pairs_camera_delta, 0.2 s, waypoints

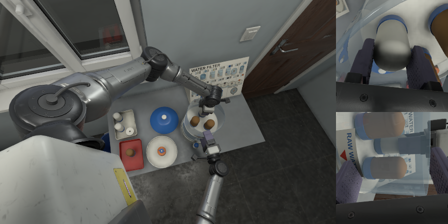R 203 136 791, -24 -83 51, -4 -51 -86, 94. L 217 -16 852, 1 36 93, -8 93 -36, 46. Base. Head 60 69. Camera 1819, 0 -36 -93

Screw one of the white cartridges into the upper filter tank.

R: position x=+0 y=+5 z=+4 rotation rx=-1.0 ry=+0.4 rz=+0.1 | L: position x=-2 y=+1 z=+2 rotation rx=+0.0 ry=+0.3 rz=+1.4 grip=+14 | base forward=+0 left=+0 turn_left=+0.0 | head pan=-0.1 tilt=+0.0
